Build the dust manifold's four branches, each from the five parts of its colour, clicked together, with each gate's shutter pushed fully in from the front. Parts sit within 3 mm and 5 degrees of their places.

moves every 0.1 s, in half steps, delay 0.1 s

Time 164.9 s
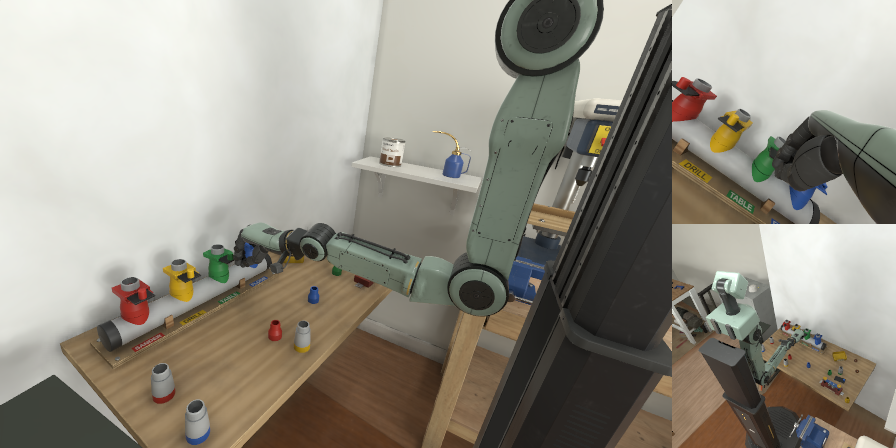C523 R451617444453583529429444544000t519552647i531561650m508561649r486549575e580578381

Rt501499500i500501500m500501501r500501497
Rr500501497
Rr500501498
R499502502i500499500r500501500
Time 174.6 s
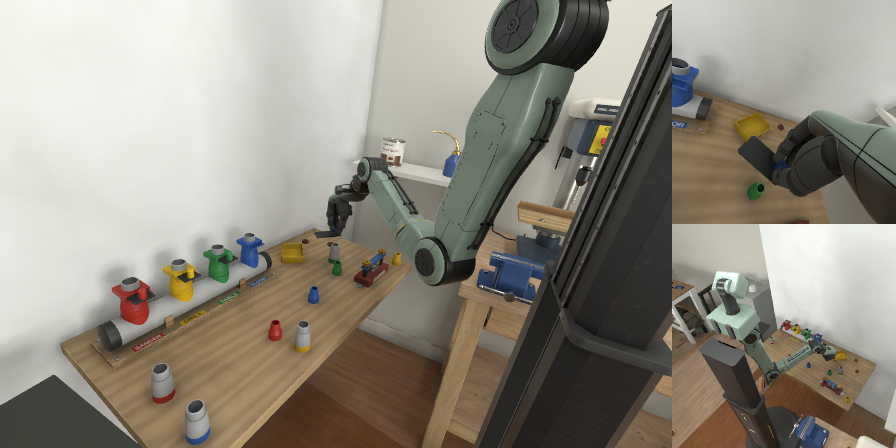C523 R513606495500600501459499591006t520544649i530571650m508568650r486552568e567577396

R445482448498536501500
R442484451498534501500
R440486452498536501500
R437490450498536501500
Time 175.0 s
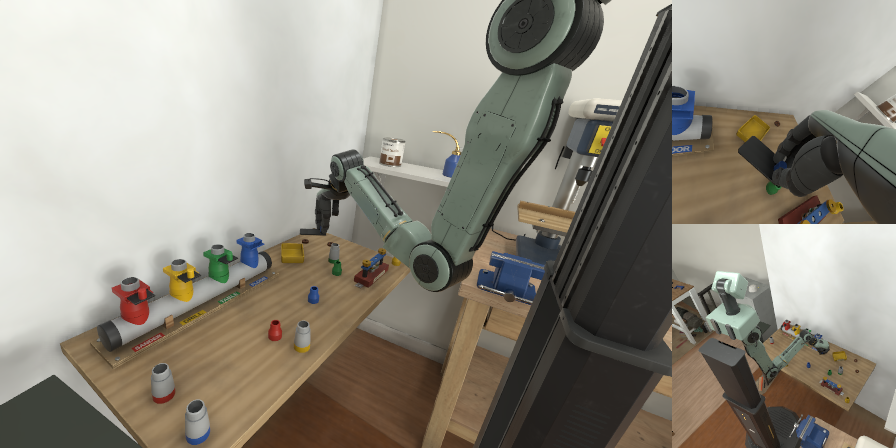C523 R501602484500600501485499599006t520544649i530571650m508568650r486552568e563577395

R431494452498536501500
R428498455498534501500
R425502458498534499500
R423510460499534498500
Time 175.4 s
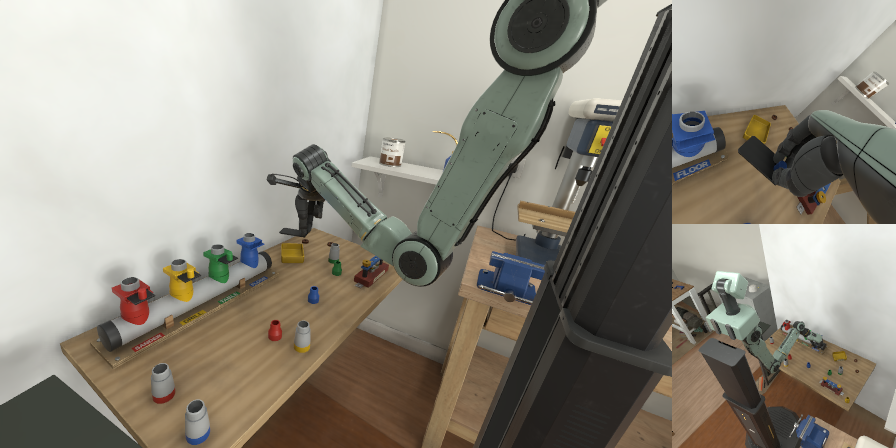C523 R486601473500600500513500599006t520544649i530571650m508568650r486552568e551574398

R427520466500532500500
R437526473499526502500
R461530486498518501500
R482528494498512501500
